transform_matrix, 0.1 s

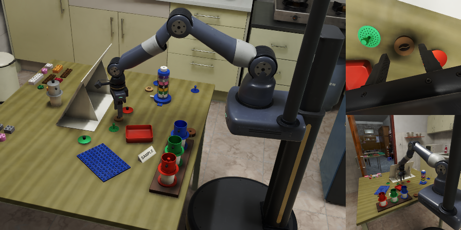R 656 -2 832, 0 0 -100, 45 -89 0, 56. Base. Camera 309 1411 1813, 6 -82 -57, -99 -10 5
matrix: 0.892 0.451 -0.002 0.656 0.451 -0.892 -0.001 -0.002 -0.002 0.000 -1.000 0.832; gripper: 0.056
base: 0.000 0.000 0.000

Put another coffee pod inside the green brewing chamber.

matrix: 0.896 0.444 -0.004 0.655 0.444 -0.896 -0.001 -0.003 -0.004 -0.001 -1.000 0.817
